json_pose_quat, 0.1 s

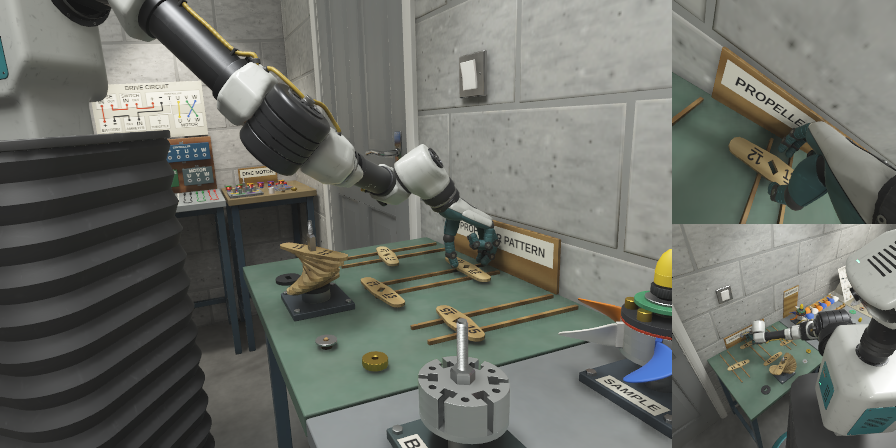R 342 -644 30, 0 0 -100, 52 -86 0, 45, tips 15 17 124, 24 77 126, 6 77 126, -10 40 66, -21 39 60. Base. Camera -556 -688 322, 92 33 -22, 32 -94 -7
{"arm": {"position": [0.342, -0.644, 0.030], "rotation": [0.001, -0.964, -0.267, -0.002], "gripper": 0.045, "thumb": [0.015, 0.017, 0.124], "index": [0.024, 0.077, 0.126], "middle": [0.006, 0.077, 0.126], "ring": [-0.010, 0.040, 0.066], "little": [-0.021, 0.039, 0.060]}, "base": [0.000, 0.000, 0.000]}

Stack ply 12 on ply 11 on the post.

{"arm": {"position": [0.342, -0.644, 0.023], "rotation": [0.001, -0.962, -0.272, -0.002], "thumb": [0.015, 0.018, 0.124], "ring": [-0.010, 0.040, 0.065]}}
